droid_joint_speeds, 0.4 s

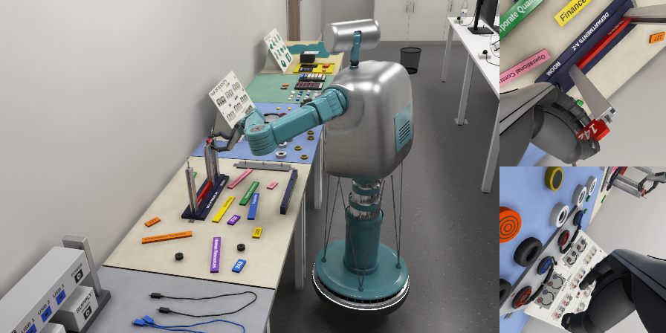R joints 0 68 -8 100 -38 15 20, 549 -413 132, 93 -17 -32, 17 98 -1, 27, tips 15 17 124, 15 76 125, 7 44 74. L joints 72 72 -76 128 24 -78 -95, 540 395 220, 93 38 -1, 1 -1 100, 22, tips 15 -28 124, 21 -65 125, 4 -65 125. Torso joints 265. Base. Camera -657 1661 1005, 55 -69 -47, -80 -59 -6

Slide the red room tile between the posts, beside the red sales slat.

[0.00, 0.00, 0.00, 0.00, 0.00, 0.00, 0.00, 0.72, 0.000, 0.000, 0.000, 0.000, 0.000, 0.000, 0.000, 0.000, 0.000, -0.22, -0.07, -0.11, -0.13, -0.29, 0.14, 0.17, 0.92, 0.000, 0.000, 0.000, 0.000, 0.000, 0.000, 0.000, 0.000, 0.000, 0.000, 0.000, 0.000, 0.000]
